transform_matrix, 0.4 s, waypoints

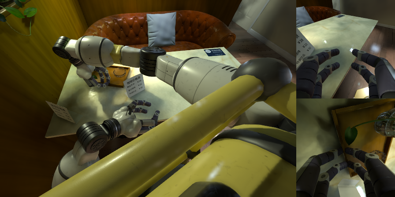R 846 -67 36, 0 -32 -95, 59 -77 25, 4, tips 28 -20 234, 29 9 233, -29 15 234, -29 -4 230. L 401 -217 97, 15 -85 -50, -98 -18 0, 45, tips 29 36 235, 29 -36 234, -29 -36 234, -29 36 234. Camera 132 -38 687, 50 -31 -81, -52 -85 0
right matrix: 0.807 0.591 -0.004 0.846 0.559 -0.766 -0.318 -0.067 -0.191 0.254 -0.948 0.036; gripper: 0.004; thumb: 0.028 -0.020 0.234; index: 0.029 0.009 0.233; middle: -0.029 0.015 0.234; ring: -0.029 -0.004 0.230
left matrix: 0.089 -0.984 0.154 0.401 -0.495 -0.178 -0.851 -0.217 0.864 0.000 -0.503 0.097; gripper: 0.045; thumb: 0.029 0.036 0.235; index: 0.029 -0.036 0.234; middle: -0.029 -0.036 0.234; ring: -0.029 0.036 0.234

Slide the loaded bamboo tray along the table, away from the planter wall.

right matrix: 0.942 0.327 -0.080 0.857 0.290 -0.910 -0.297 -0.081 -0.170 0.256 -0.952 0.031; gripper: 0.000; thumb: 0.029 0.002 0.224; index: 0.027 -0.013 0.223; middle: -0.030 -0.021 0.217; ring: -0.029 0.015 0.220
left matrix: 0.089 -0.984 0.152 0.401 -0.494 -0.177 -0.851 -0.217 0.865 0.001 -0.502 0.097; gripper: 0.046; index: 0.029 -0.036 0.235; middle: -0.029 -0.036 0.235; ring: -0.029 0.036 0.235
